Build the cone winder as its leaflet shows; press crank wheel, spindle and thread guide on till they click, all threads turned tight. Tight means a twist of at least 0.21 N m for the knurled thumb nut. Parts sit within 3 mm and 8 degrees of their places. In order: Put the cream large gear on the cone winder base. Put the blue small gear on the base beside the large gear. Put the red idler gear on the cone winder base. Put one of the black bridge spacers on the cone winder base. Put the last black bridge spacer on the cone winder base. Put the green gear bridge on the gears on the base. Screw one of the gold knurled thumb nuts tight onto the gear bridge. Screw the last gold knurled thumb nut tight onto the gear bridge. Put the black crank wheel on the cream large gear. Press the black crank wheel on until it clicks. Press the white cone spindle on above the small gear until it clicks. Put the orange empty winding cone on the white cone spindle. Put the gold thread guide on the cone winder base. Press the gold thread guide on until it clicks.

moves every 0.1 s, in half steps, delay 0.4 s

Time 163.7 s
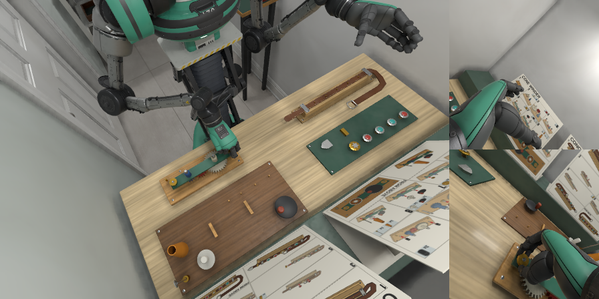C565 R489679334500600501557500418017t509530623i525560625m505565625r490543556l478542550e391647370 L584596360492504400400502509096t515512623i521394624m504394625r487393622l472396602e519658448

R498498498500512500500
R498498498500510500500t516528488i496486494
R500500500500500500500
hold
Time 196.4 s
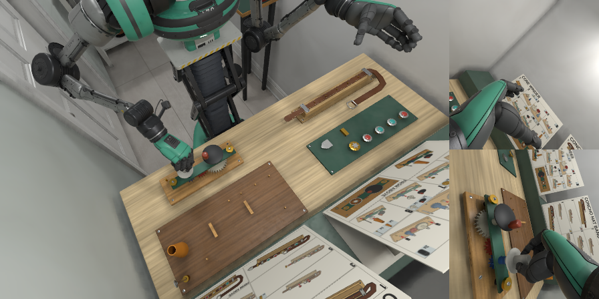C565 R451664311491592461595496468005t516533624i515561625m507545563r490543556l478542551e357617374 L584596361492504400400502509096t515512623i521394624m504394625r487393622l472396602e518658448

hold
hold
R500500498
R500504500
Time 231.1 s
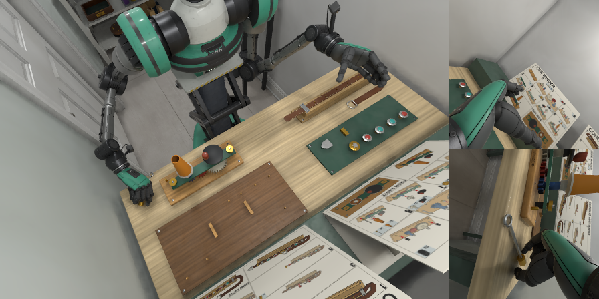C565 R406692289489566425599500486019t515523624i515570626m507544574r490540565l479539559e368664407 L584626360491504400400502509096t515512623i521394624m504394625r487393622l472396602e511688437

R499496506t500506499i500494499m500500497r499501498l500500498
Rt501508498i501493498m500500497r499500497l500500498
Rt501508498i501493498m500500497l500500498
Rt501508498i501492498m500500497r500501497l500501498
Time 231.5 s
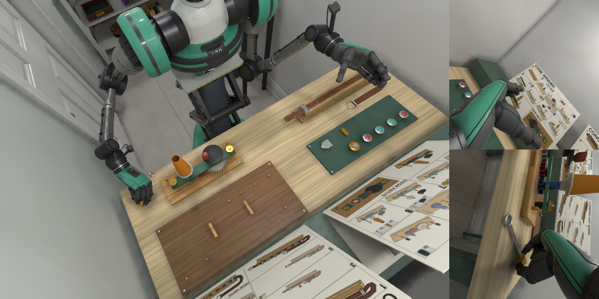C565 R406692289489566425599500486007t515531623i516563624m507544571r491540562l479539556e368664407 L584626360491504400400502509096t515512623i521394624m504394625r487393622l472396602e511688437

Rt500509498m500500497l500501498
Ri501492498
Rt500511497i501490497m500501498r500501499l500501499
Rt501512496i502488496l500501499
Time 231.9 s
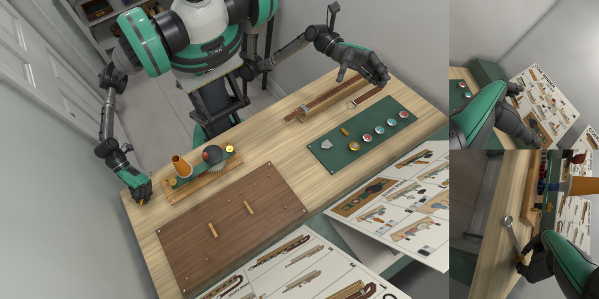C565 R406692290489566425599500486004t516533623i516561624m507544567r490540559l479540554e368664408 L584626360491504400400502509096t515512623i521394624m504394625r487393622l472396602e511688437

Rt501513496i502487496r500501499
Rt501514496i502486496r500501499
Ri502486495
R500496500t501515495i502485495r499501499
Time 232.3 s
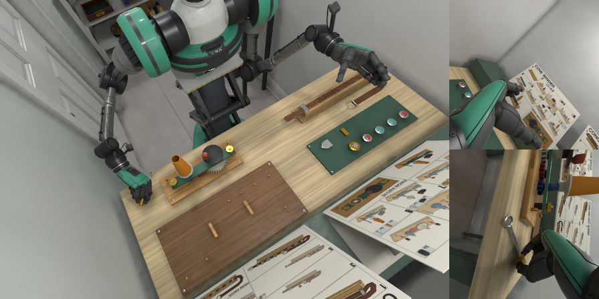C565 R406692290489566425599500486004t515534623i516561624m507544564r490541557l478541552e368664408 L584626360491504400400502509096t515512623i521394624m504394625r487393622l472396602e511688437

R500492500t502517494i503484494
R500486500t501517494
R502482500t501518494i503483494
R502480500
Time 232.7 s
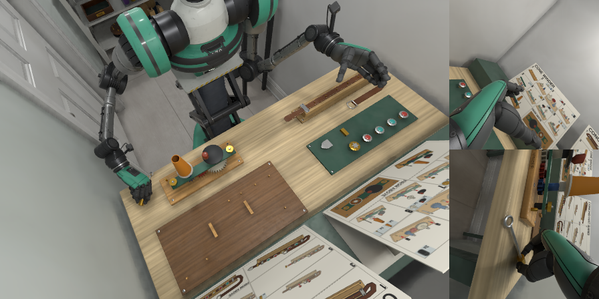C565 R406692290489566425599500486004t515534624i516561625m507545563r490542556l478542551e368664408 L584626360491504400400502509096t515512623i521394624m504394625r487393622l472396602e511688437

R500482500i503482493
R500488500t502519493i503481493
hold
R500498500t503520493i502480492
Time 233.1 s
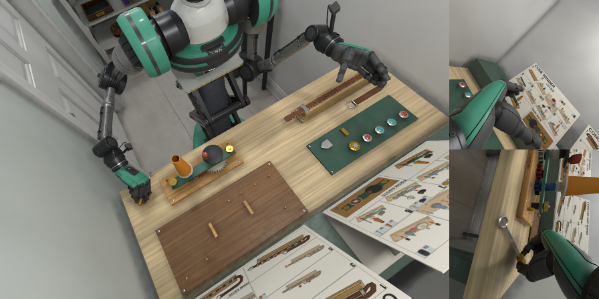C565 R406689290489566425599500485003t515534624i516561625m507545563r489543556l478542551e368663407 L584626360491504400400502509096t515512623i521394624m504394625r487393622l472396602e511688437

hold
R500500498t504524490i502476489
R505506493t505529486i502471485
R509512485t505531485i503470484
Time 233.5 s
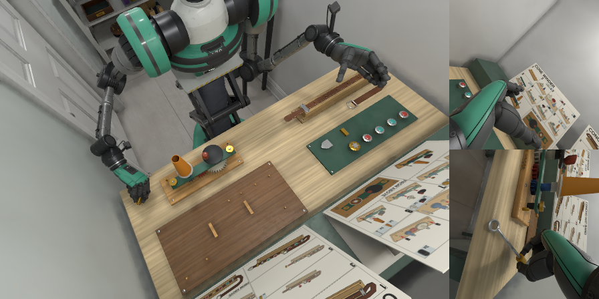C565 R406687290489566425599500486003t515535624i518561625m507545563r489543556l478542551e367663407 L584626360491504400400502509096t515512623i521394624m504394625r487393622l472396602e511688437

R511514482t505532484i506469484
R512514480t505533484i506468484
R511512482i506467483
R509512485t505534483
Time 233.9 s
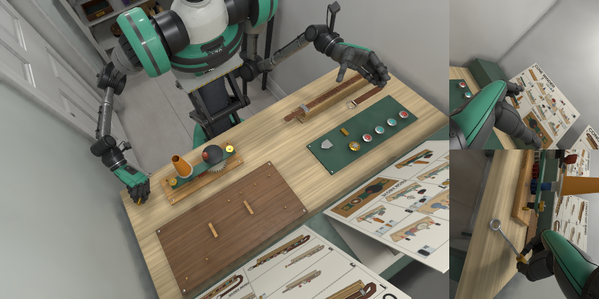C565 R407687289489566425599500486003t515535624i516560625m507545563r489543556l478542551e367663406 L584626360491504400400502509096t515512623i521394624m504394625r487393622l472396602e511688437

R506506491i507467482
Rt504534482
hold
hold
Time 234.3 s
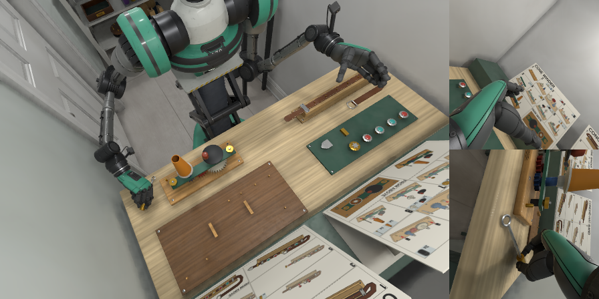C565 R409690285489566426599500486002t516535624i516560625m507545563r489543556l478542551e368664402 L584626360491504400400502509096t515512623i521394624m504394625r487393622l472396602e511688437

hold
hold
hold
R500496500
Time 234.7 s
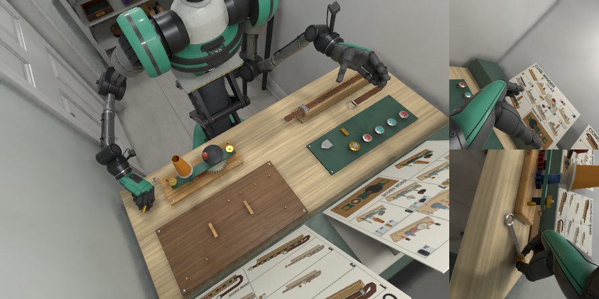C565 R410691284489566426599500486002t517535624i516560625m507545563r489543556l478542551e368665401 L584626360491504400400502509096t515512623i521394624m504394625r487393622l472396602e511688437

R500492500t503534483
R500486500
R500482500
R500480500
R500482500
R500488500
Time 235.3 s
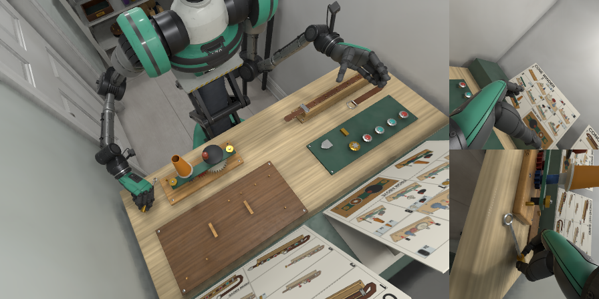C565 R410690284489566425599500486002t517535624i516560625m507545563r489543556l478542551e368665400 L584626360491504400400502509096t515512623i521394624m504394625r487393622l472396602e511688437

hold
hold
hold
R500498500506500499500
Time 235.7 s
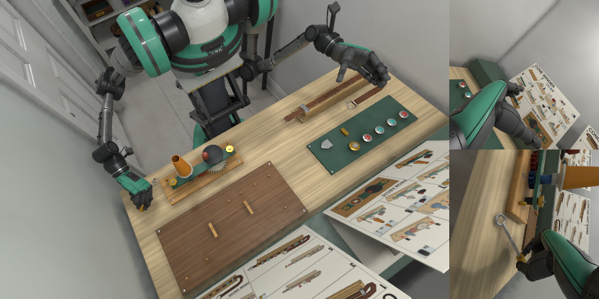C565 R410687284489566425599500486002t516535624i516560625m507545563r489543556l478542551e367664400 L584626360491504400400502509096t515512623i521394624m504394625r487393622l472396602e511688437

R500498500513500498500
R500496498517500497500
R501496496521500496500t502534483i507466482
R499496496525500496500
R498496498525500496500
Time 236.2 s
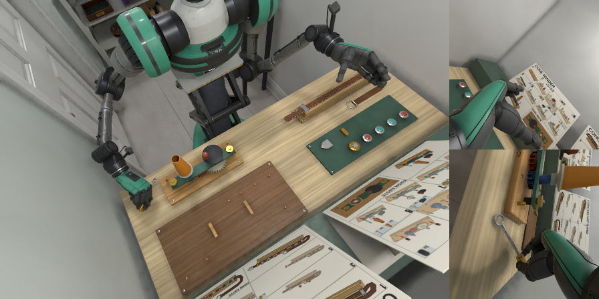C565 R410686284489567427599500486002t516535624i516560625m507545563r489543556l478542551e366664399 L584626360491504400400502509096t515512623i521394624m504394625r487393622l472396602e511688437

R498498498517500497500
R500498500
L500500502
hold
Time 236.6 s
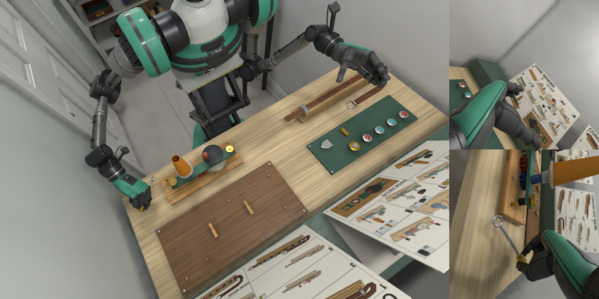C565 R410686284491577437599499486002t515535624i516560625m507545563r489543556l478542551e364661392 L584626360491504400400502509096t515512623i521394624m504394625r487393622l472396602e511688437

R500498500500502500500
R502498502504506501500
R505498505508510499500
R507496505513514498500
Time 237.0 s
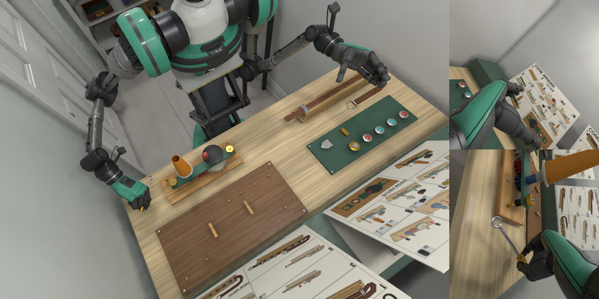C565 R410686284493582443599499486002t515536624i516560625m507545563r489543556l478542551e363660389 L584626360491504400400502509096t515512623i521394624m504394625r487393622l472396602e511688437

R509492508515520497500
R510490510517524495500
R512492512521526494500
R512492512522528492500
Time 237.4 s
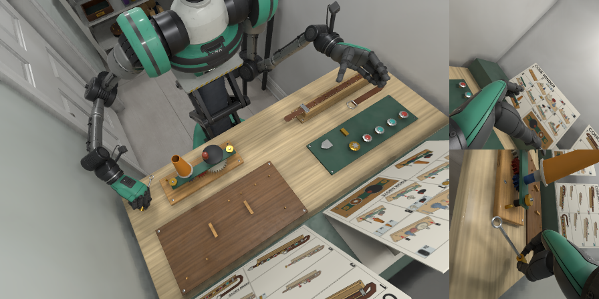C565 R410686285490584446598500482002t515536624i516560625m507545563r489543556l478542551e363659389 L584626360491504400400502509096t515512623i521394624m504394625r487393622l472396602e511688437

R512490510522528490500
R512490510520526489500
R510492512520526489500
R508492512521526488500
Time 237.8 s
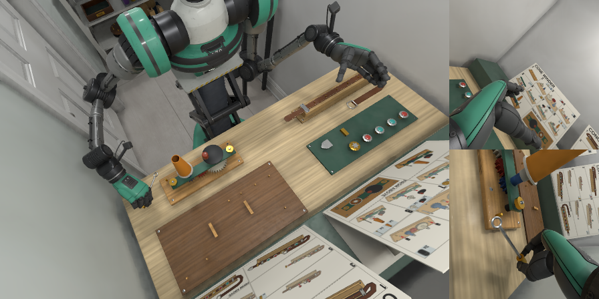C565 R412685287486590460594500466002t515536624i516560625m507545563r489543556l478542551e362658386 L584626360491504400400502509096t515512623i521394624m504394625r487393622l472396602e511688437

R510492510519524487500
R510494510519524487500
R508494512519524485500
R508494512517524483500
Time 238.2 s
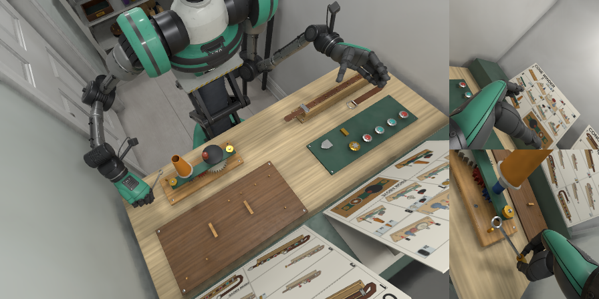C565 R414684290486596477585499447002t515536624i516560625m507545563r489543556l478542551e363658383 L584626360491504400400502509096t515512623i521394624m504394625r487393622l472396602e511688437

R506494511517522483500
R506494511515522484500
R506494511515522483500
R508496512513522482500
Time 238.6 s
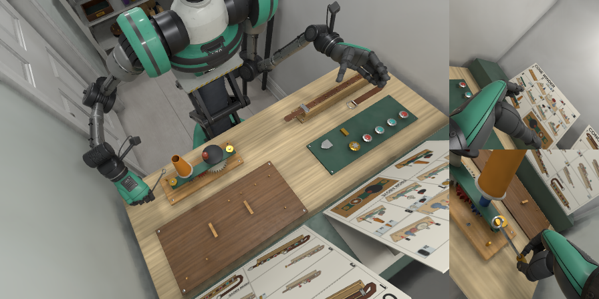C565 R417682293494600493574500433002t515536624i516560625m507545563r489543556l478542551e364659382 L584626360491504400400502509096t515512623i521394624m504394625r487393622l472396602e511688437

R506496511513520482500
R506496511513520482500
R506496509514520480500
R506498511512518480500
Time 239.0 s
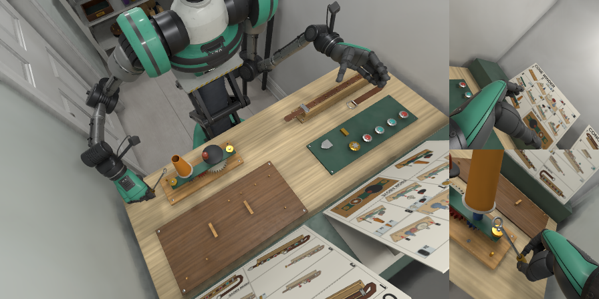C565 R419681296507600505562500421002t515536624i516560625m507545563r489543556l478542551e365661383 L584626360491504400400502509096t515512623i521394624m504394625r487393622l472396602e511688437

R504498511510518479500
R504496511510518479500
R506496511510518479500
R506498511510518479500
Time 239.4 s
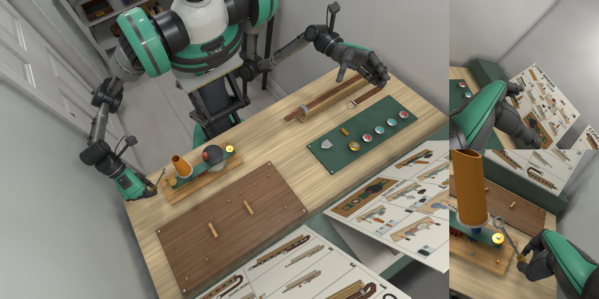C565 R421681299522597513549500413002t515536624i516560625m507545563r489543556l478542551e368664385 L584626360491504400400502509096t515512623i521394624m504394625r487393622l472396602e511688437

R504500511508516477500
R504500511506516477500
R504500511506516479500
R504500511506514479500
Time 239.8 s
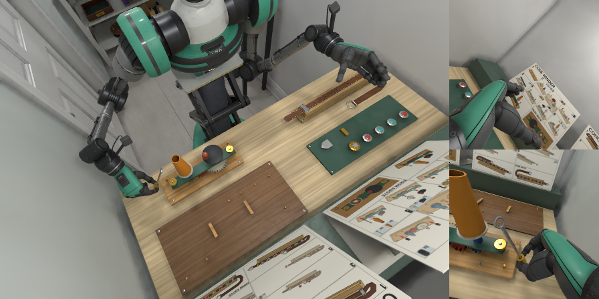C565 R422680301538591516537500407002t514536624i516560625m507545563r489543556l478542551e371668390 L584626360491504400400502509096t515512623i521394624m504394625r487393622l472396602e511688437

R504500511506514477500
R504500511506514477500
R504500511506512479500
R506500511504512478500
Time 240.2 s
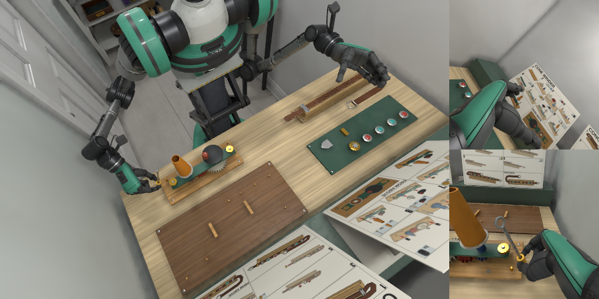C565 R424680303554583515526500403002t514536624i516560625m507545563r489543556l478542551e375672396 L584626360491504400400502509096t515512623i521394624m504394625r487393622l472396602e511688437

R504502511502512478500
R504502509502510480500
R503500507503508482500
R503500507503506486500
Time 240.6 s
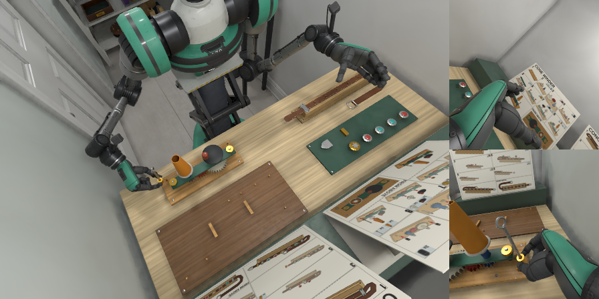C565 R425680306568572512516501401002t514536624i516560625m507545563r489543556l478542551e380676402 L584626360491504400400502509096t515512623i521394624m504394625r487393622l472396602e511688437

R501502504502506490500
R502500502t506534483
R500500502500500498500
hold
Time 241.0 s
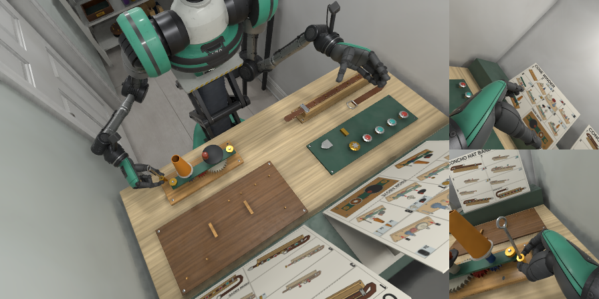C565 R426679307579561508509501400002t514536623i516560625m507545563r489543556l478542551e386678407 L584626360491504400400502509096t515512623i521394624m504394625r487393622l472396602e511688437

R500500500
R500498500498500502500
R502502502497500508500
R501506504495500515500
